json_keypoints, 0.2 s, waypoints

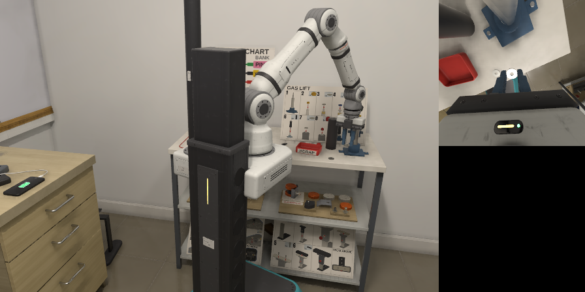R 553 -203 81, -1 1 -100, -2 -100 -1, 23. Base. Camera -992 -608 606, 76 55 -34, 58 -81 0
{"arm": {"points": [553.8, -204.4, 201.0, 553.5, -181.6, 81.2, 552.6, -224.8, 80.8]}, "base": [0.0, 0.0, 0.000]}

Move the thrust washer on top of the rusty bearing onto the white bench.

{"arm": {"points": [550.3, -204.6, 139.5, 550.2, -193.8, 19.6, 549.8, -213.8, 19.5]}, "base": [-0.8, 0.0, 0.001]}
